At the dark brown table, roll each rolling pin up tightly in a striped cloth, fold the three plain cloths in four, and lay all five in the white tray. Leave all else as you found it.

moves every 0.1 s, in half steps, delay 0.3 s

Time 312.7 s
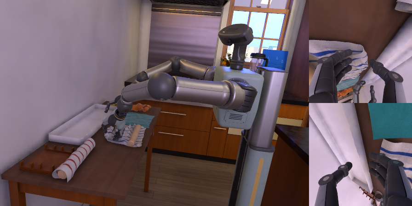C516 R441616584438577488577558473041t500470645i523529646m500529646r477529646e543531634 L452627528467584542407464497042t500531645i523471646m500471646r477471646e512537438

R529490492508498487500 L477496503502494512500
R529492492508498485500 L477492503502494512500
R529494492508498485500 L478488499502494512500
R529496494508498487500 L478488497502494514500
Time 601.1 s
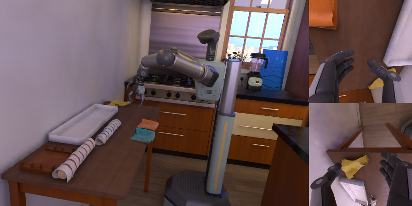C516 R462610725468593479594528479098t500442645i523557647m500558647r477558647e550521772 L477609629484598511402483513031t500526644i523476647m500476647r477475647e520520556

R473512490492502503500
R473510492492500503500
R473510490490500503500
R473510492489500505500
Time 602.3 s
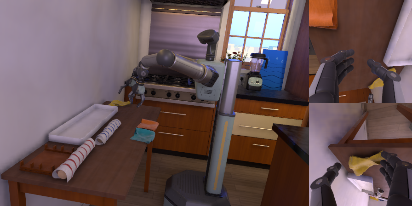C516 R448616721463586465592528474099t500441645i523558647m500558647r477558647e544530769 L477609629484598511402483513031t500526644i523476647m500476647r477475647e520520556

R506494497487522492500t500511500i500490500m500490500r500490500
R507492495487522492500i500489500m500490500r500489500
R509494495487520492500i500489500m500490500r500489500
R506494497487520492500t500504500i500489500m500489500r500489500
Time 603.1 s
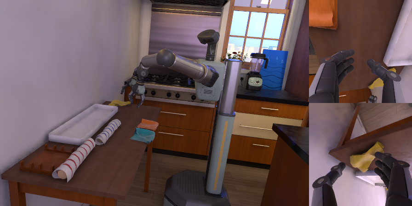C516 R449614720462583460583510445071t500453645i523540647m500541647r477540647e547534773 L477609629484598511402483513031t500526644i523476647m500476647r477475647e520520556

R507494495485520490500t500510500i500496500m500495500r500496500
R507496495487520490500t500504500i500499500m500498500r500499500
R506496497487520490500t500504499i500496499m500495499r500496499
R506496497485520490500i500499500m500498500r500499500
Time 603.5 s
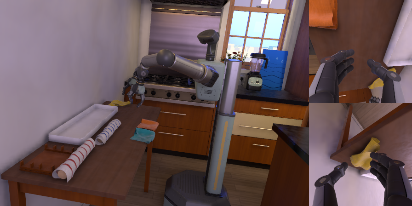C516 R451613719462582457573498432052t500461645i523531647m500531647r477531647e549536775 L477609629484598511402483513031t500526644i523476647m500476647r477475647e520520556

R509498495485520490500t500505500i500499500m500499500r500499500
R509498495487520490500t500503500i500499500m500499500r500499500
R506496497487518490500t500507499i500496499m500496499r500496499
R506496497485518488500t500502500i500499500m500500499r500499500
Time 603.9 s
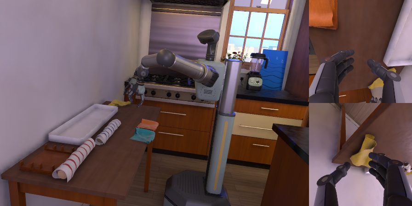C516 R452613718462580454561485422044t500466645i523528647m500528647r477528647e550539777 L477609629484598511402483513031t500526644i523476647m500476647r477475647e520520556

R506498497485520488500i500501500m500501500r500501500
R507498495485520488500
R509498495485520488500e502506500
R508498497483522488500
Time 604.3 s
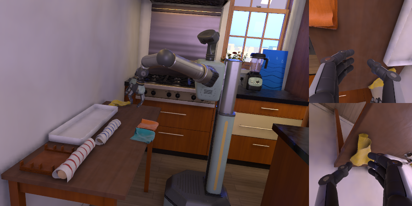C516 R453613718461578451547471417038t500471645i523526646m500526646r477526646e552541778 L477609629484598511402483513031t500526644i523476647m500476647r477475647e520520556

R508498497483524488500
R509500495484524486500
R509500495482524483500
R508500497480524483500
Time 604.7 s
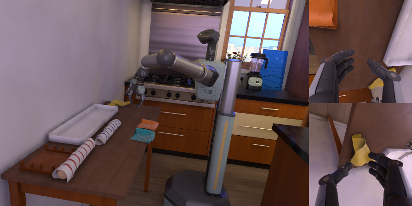C516 R454613717460576448530457415040t500470645i523528646m500528647r477528646e554543780 L477609629484598511402483513031t500526644i523476647m500476647r477475647e520520556

R508500497482524483500
R508500497482524483500
R509498495482522483500
R509500495482520483500
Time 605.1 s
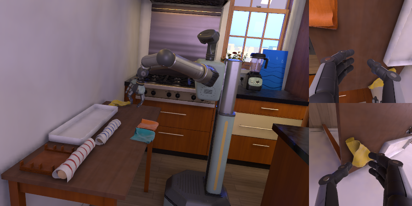C516 R455613716460573445508443418040t500470645i523528646m500528647r477528646e556547782 L477609629484598511402483513031t500526644i523476647m500476647r477475647e520520556

R508500497482520485500
R506500497484520486500
R507500495486518486500
R507500495485516488500
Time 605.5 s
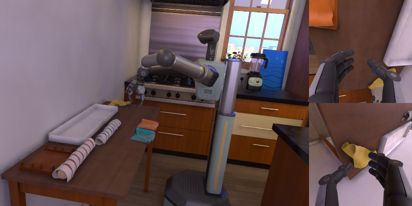C516 R457613715460571442487433427040t500470645i523528646m500528647r477528646e558550783 L477609629484598511402483513031t500526644i523476647m500476647r477475647e520520556

R506500497487514488500
R504500497491512491500
R503498494493510493500
R505502495495506495500
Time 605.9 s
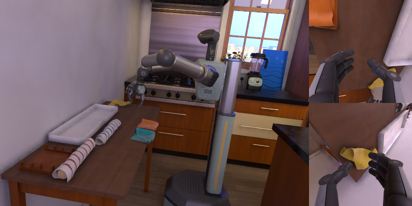C516 R458614715459568440471427438040t500470645i523528646m500528647r477528646e559552784 L477609629484598511402483513031t500526644i523476647m500476647r477475647e520520556

R503502494497504496500
R501504492
R501506492
R499510492
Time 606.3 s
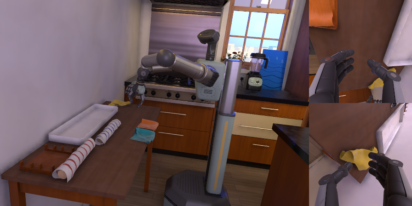C516 R458614714458567439463426444040t500470645i523528646m500528647r477528646e559554784 L477609629484598511402483513031t500526644i523476647m500476647r477475647e520520556

R497514492
R497518490e487504490
R497522490e487504490
R495522489
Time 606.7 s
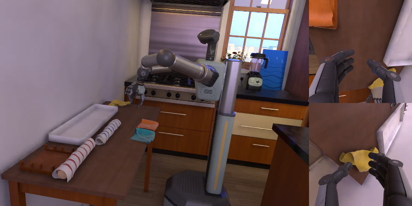C516 R458616712458567439462426444040t500470645i523528646m500528647r477528646e558555783 L477609629484598511402483513031t500526644i523476647m500476647r477475647e520520556

R495520489
R497510492
hold
hold
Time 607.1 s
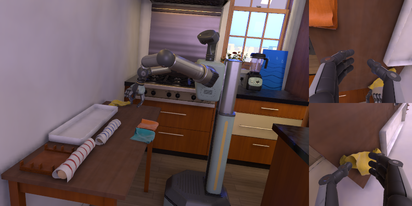C516 R456621710459567439462426444040t500470645i523528646m500528647r477528646e556556781 L477609629484598511402483513031t500526644i523476647m500476647r477475647e520520556

hold
R501502496
R497504490
R494504487
R492502487
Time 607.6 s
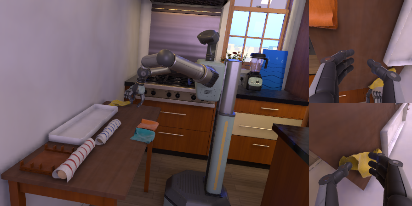C516 R456622710458567439462426444040t500470645i523528646m500528647r477528646e556557781 L477609629484598511402483513031t500526644i523476647m500476647r477475647e520520556

R492500487
R492498485
R492498485
R490498483
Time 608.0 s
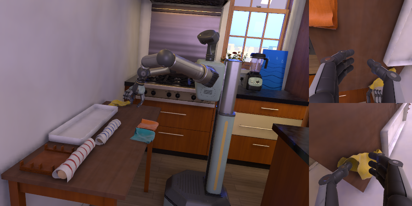C516 R454624707459567439462426444040t500470645i523528646m500528647r477528646e553558779 L477609629484598511402483513031t500526644i523476647m500476647r477475647e520520556

R489498480
R486498482
R488498486
R487496490
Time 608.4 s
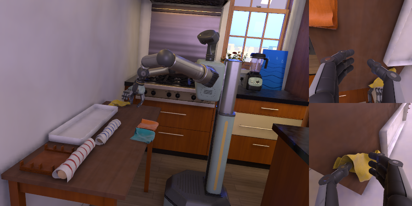C516 R451624703459567439462426445040t500470645i523528646m500528647r477528646e550558776 L477609629484598511402483513031t500526644i523476647m500476647r477475647e520520556

R488496496
R488494498
R488494500
R486494502
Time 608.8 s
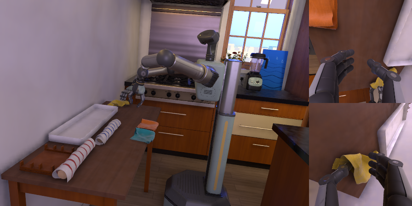C516 R448623701459567439462426445040t500470645i523528646m500528647r477528646e547558773 L477609629484598511402483513031t500526644i523476647m500476647r477475647e520520556

R486494500
R486494500
hold
hold
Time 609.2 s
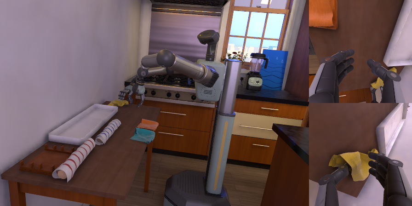C516 R445623701459567439462426445040t500470645i523528646m500528647r477528646e545558771 L477609629484598511402483513031t500526644i523476647m500476647r477475647e520520556

hold
R501494496
R497490494
R495490493
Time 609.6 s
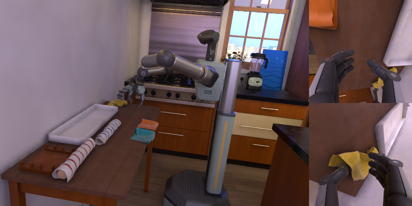C516 R443622701459567439462426445040t500470645i523528646m500528647r477528646e544557770 L477609629484598511402483513031t500526644i523476647m500476647r477475647e520520556

R495492493
R494494497
R494494501
R492496501
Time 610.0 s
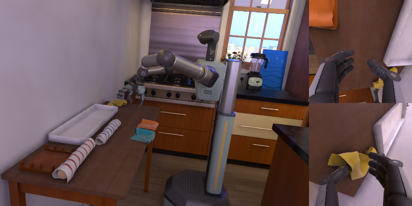C516 R442621700459567439462426445040t500470645i523528646m500528647r477528646e543557769 L477609629484598511402483513031t500526644i523476647m500476647r477475647e520520556

R490496501
R486496502
R484496502
R482498502
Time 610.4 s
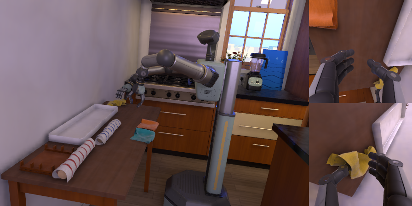C516 R439620700459567439462426445040t500470645i523528646m500528647r477528646e542556767 L477609629484598511402483513031t500526644i523476647m500476647r477475647e520520556

R482498502500500502500
hold
hold
R502496500
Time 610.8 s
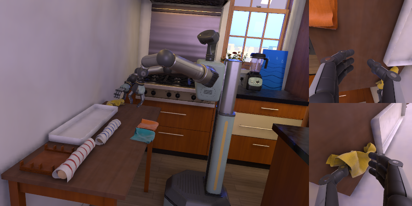C516 R435620700458567438462426445040t500470645i523528646m500528647r477528646e539556763 L477609629484598511402483513031t500526644i523476647m500476647r477475647e520520556

hold
hold
hold
R504502501t500502500i500498500m500497500r500498500
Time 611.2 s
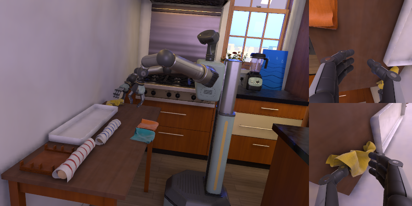C516 R435620701458567438463426445040t500470645i523528646m500528647r477528646e539556763 L477609629484598511402483513031t500526644i523476647m500476647r477475647e520520556

R504504501t500505500i500495500m500495500r500495500
R506504503m500495500
R506502503t500505500i500495500m500495500r500495500
R506502503t500505500i500495500m500495500r500495500
R504502503t500505500i500495500m500495500r500495500
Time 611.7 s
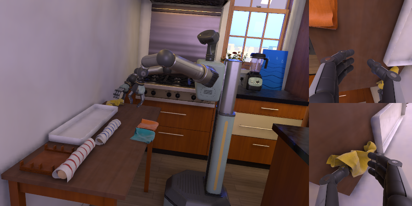C516 R435621701458567438463426445033t500473645i523525646m500524647r477525646e539557763 L477609629484598511402483513031t500526644i523476647m500476647r477475647e520520556

R504502503t500505500i500495500m500495500r500495500
R504502501t500505500i500495500m500495500r500495500
R506504503t500505500i500495500m500495500r500495500
R506504503t500505500i500495500m500495500r500495500
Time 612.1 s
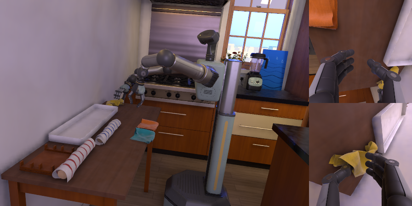C516 R435622701458567438463426445022t500478645i523519646m500518647r477519646e539557764 L477609629484598511402483513031t500526644i523476647m500476647r477475647e520520556

R506502503t500505500i500495500m500495500r500495500
R506502503t500505500i500495500m500495500r500495500
R503502504t500505500i500495500m500495500r500495500
R503502504t500505500i500495500m500494500r500495500
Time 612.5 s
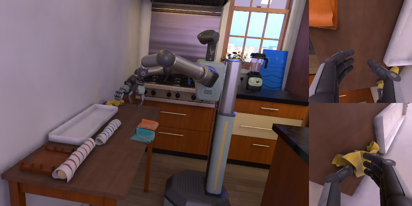C516 R436623702458567438463426445012t500484645i523514647m500513647r477514647e540558764 L477609629484598511402483513031t500526644i523476647m500476647r477475647e520520556

Rt500505500i500495500m500494500r500495500
Rt500505500i500495500m500494500r500495500
Rt500505500i500495500m500494500r500495500
Rt500506500i500495500m500493499r500495500
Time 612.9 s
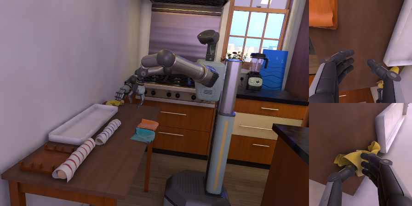C516 R436624703458567438463426445000t500489645i523508647m500507647r477508647e540558765 L477609629484598511402483513031t500526644i523476647m500476647r477475647e520520556

Rt500502499i500495500m500496498r500495500
Rt500507497i500498499m500493497r500498499
Rt500512495i500496498m500489496r500496498
Rt500515493i500495497m500488495r500495497
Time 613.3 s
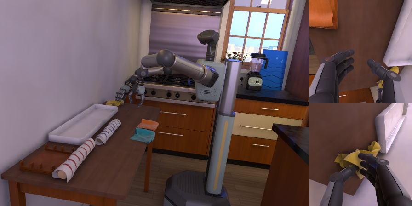C516 R436624703458567438463426445000t500489647i523503647m500507649r477503647e540558765 L477609629484598511402483513031t500526644i523476647m500476647r477475647e520520556

Ri500496498
hold
Rt500513494
hold
R504494499
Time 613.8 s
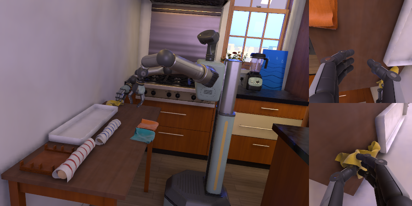C516 R436624703458567438463426445000t500492646i523497644m500508649r477497644e540558765 L477609629484598511402483513031t500526644i523476647m500476647r477475647e520520556

R504486497
R504476497e494486497
R505472495e498482498
R505470493
R507470493
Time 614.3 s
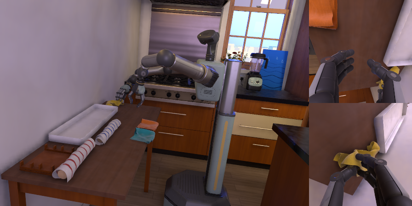C516 R437621702458567439463426445000t500492645i523497644m500508649r477497644e540557765 L477609629484598511402483513031t500526644i523476647m500476647r477475647e520520556

R509464493
R509462493
R511460491
R513458490
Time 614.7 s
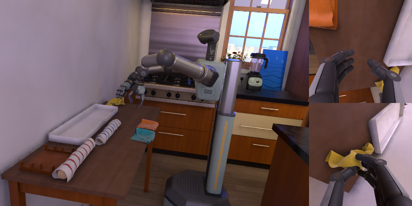C516 R438614701458567439463426445000t500492645i523497644m500508649r477497644e541553767 L477609629484598511402483513031t500526644i523476647m500476647r477475647e520520556

R516452488
R520448487
R524444485
R530440484e511470512
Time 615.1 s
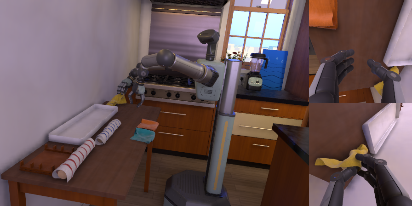C516 R440605699458567439463426445000t500492645i523497644m500508649r477497644e542549769 L477609629484598511402483513031t500526644i523476647m500476647r477475647e520520556

R533438482
R535436482
R535436480
R537442483
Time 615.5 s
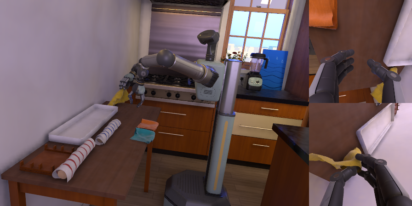C516 R446593695458567439463426445000t500492645i523497644m500508649r477497644e545544772 L477609629484598511402483513031t500526644i523476647m500476647r477475647e520521556

R537446483
R535450482
R534458484500500498500
R534462486
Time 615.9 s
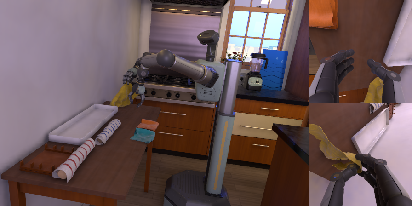C516 R453580692458567439463426444000t500492645i523497644m500508649r477497644e548539775 L477609629484598511402483513031t500526644i523476647m500476647r477475647e520521556

R532464486
R532464486
R534466484
R534470486e507482505
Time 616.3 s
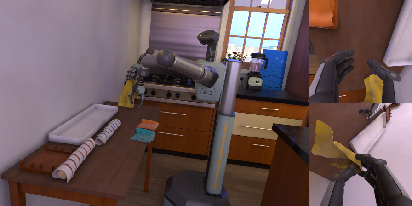C516 R460572688458567439462426444000t500492645i523497644m500508649r477497644e551536776 L477609629484598511402483513031t500526644i523476647m500476647r477475647e520521556

R534470486
R534470486
R534474486
R534474486
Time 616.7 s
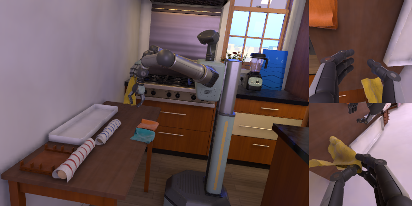C516 R467565685458567439462426444000t500492645i523497644m500508649r477497644e553532778 L477609629484598511402483513031t500526644i523476647m500476647r477475647e520520556

R536476487
R536478489
R536482489
R536484487
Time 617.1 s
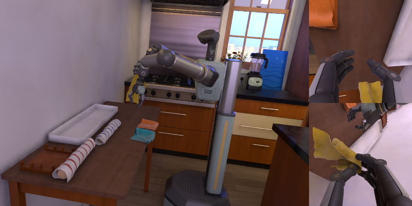C516 R475560682458567439462426444000t500492645i523497644m500508649r477497644e555530779 L477609629484598511402483513031t500526644i523476647m500476647r477475647e520520556

R532488488
R519492494
hold
hold
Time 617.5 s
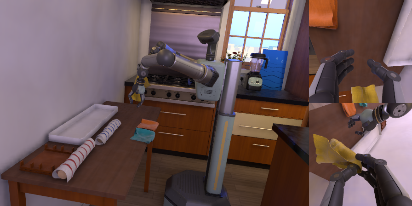C516 R482557680458567439462426444000t500492645i523497644m500508649r477497644e556529780 L477609629484598511402483513031t500526644i523476647m500476647r477475647e520520556

hold
hold
hold
hold
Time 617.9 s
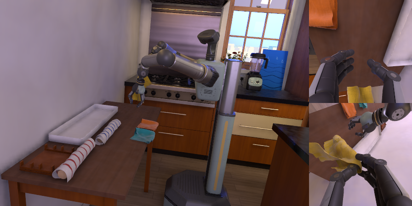C516 R482556680458567439462426444000t500492645i523497644m500508649r477497644e557529780 L477609629484598511402483513031t500526644i523476647m500476647r477475647e520520556

hold
hold
hold
hold
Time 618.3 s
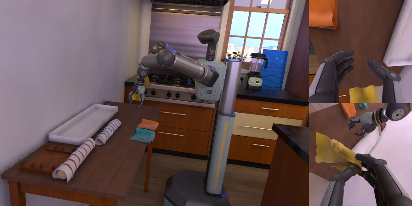C516 R482556680458567439462426444000t500492645i523497644m500508649r477497644e557529780 L477609629484598511402483513031t500526644i523476647m500476647r477475647e520520556

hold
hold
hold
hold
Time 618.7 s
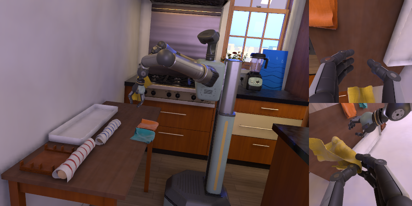C516 R482556680458567439462426444000t500492645i523497644m500508649r477497644e557529780 L477609629484598511402483513031t500526644i523476647m500476647r477475647e520520556

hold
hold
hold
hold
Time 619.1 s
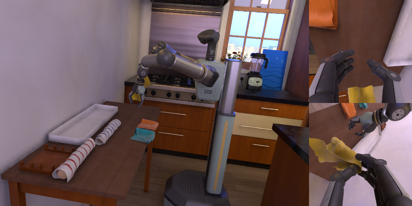C516 R482556680458567439462426444000t500492645i523497644m500508649r477497644e557529780 L477609629484598511402483513031t500526644i523476647m500476647r477475647e520520556

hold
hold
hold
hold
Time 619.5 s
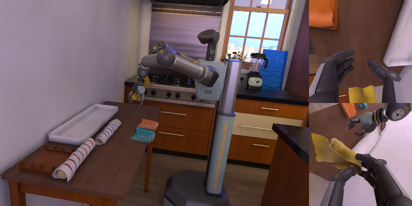C516 R482556680458567439462426444000t500492645i523497644m500508649r477497644e557529780 L477609629484598511402483513031t500526644i523476647m500476647r477475647e520520556

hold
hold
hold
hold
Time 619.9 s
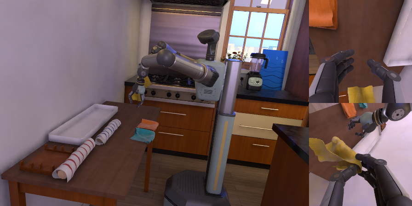C516 R482556680458567439462426444000t500492645i523497644m500508649r477497644e557529780 L477609629484598511402483513031t500526644i523476647m500476647r477475647e520520556

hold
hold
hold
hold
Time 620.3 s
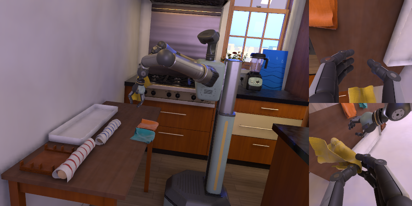C516 R482556680458567439462426444000t500492645i523497644m500508649r477497644e557529780 L477609629484598511402483513031t500526644i523476647m500476647r477475647e520520556

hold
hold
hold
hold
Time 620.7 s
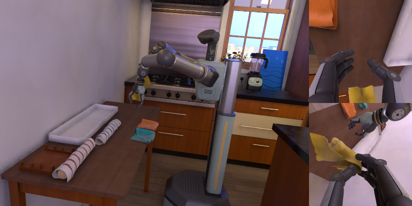C516 R482556680458567439462426444000t500492645i523497644m500508649r477497644e557529780 L477609629484598511402483513031t500526644i523476647m500476647r477475647e520520556

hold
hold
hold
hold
